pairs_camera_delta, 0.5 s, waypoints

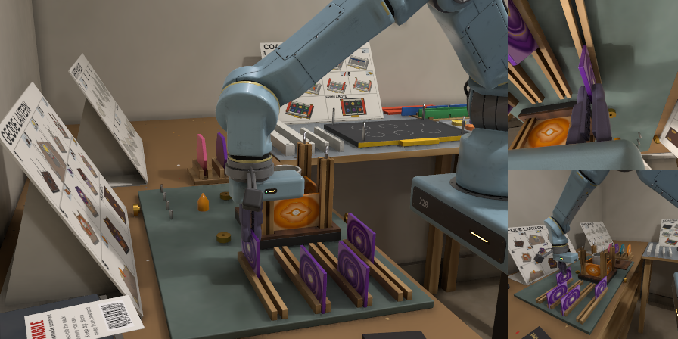R -7 93 828, 0 96 29, -96 8 -25, 4. Base. Camera 406, 0 -96 -29

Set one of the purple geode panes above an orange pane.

position x=+1 y=-124 z=-22 rotation rx=-0.1 ry=-0.1 rz=+0.2 grip=-4 | base forward=+0 left=+0 turn_left=+0.0
